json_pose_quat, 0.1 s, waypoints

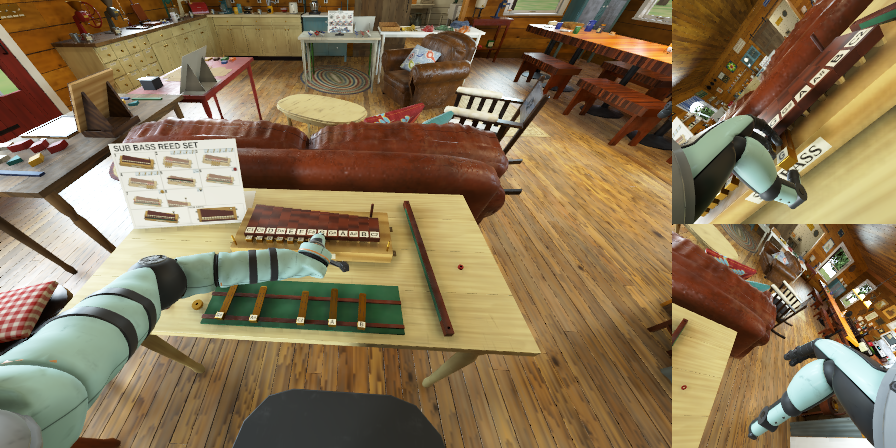R 451 -454 1308, 0 0 -100, 88 -48 0, 81, tips 13 -10 103, 18 89 104, 3 90 105. L 540 79 854, 21 3 -98, -97 -11 -21, 25, tips 14 -14 91, 14 -65 92, 5 -36 60. Base. Camera 104 3 1449, 69 4 -73, 6 -100 0
{"right": {"position": [0.451, -0.454, 1.308], "rotation": [0.001, -0.860, -0.510, -0.001], "gripper": 0.081, "thumb": [0.013, -0.010, 0.103], "index": [0.018, 0.089, 0.104], "middle": [0.003, 0.090, 0.105]}, "left": {"position": [0.540, 0.079, 0.854], "rotation": [0.081, -0.742, 0.662, -0.071], "gripper": 0.025, "thumb": [0.014, -0.014, 0.091], "index": [0.014, -0.065, 0.092], "middle": [0.005, -0.036, 0.060]}, "base": [0.000, 0.000, 0.000]}

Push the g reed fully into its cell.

{"right": {"position": [0.451, -0.455, 1.308], "rotation": [0.000, -0.858, -0.514, 0.001]}, "left": {"position": [0.540, 0.079, 0.857], "rotation": [0.096, -0.734, 0.667, -0.086], "thumb": [0.013, -0.013, 0.090], "middle": [0.005, -0.036, 0.062]}, "base": [0.000, -0.001, 0.001]}
